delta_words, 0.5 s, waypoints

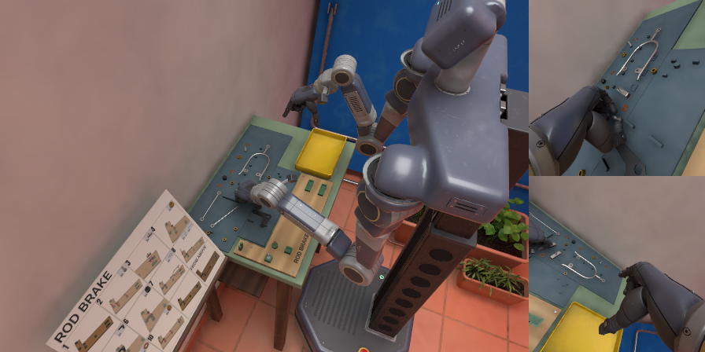R 119 802 935, 1 100 0, -92 0 40, 70, tips 15 -12 123, 15 104 124, 6 43 75, -10 40 66, -22 39 60. L -48 1001 732, -5 100 7, 61 9 -79, 8, tips 18 -30 106, 18 -64 108, 7 -43 74, -10 -40 66, -22 -39 59. Base. Camera 1005, 0 76 65, 100 0 0

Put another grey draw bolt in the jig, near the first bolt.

R right 0 tipaway 0 close 1t500501500i500501500m500500500r500500501l500499501 L right 0 close 8t500495500i501509500m500500500r500500500l500500500 B500500500
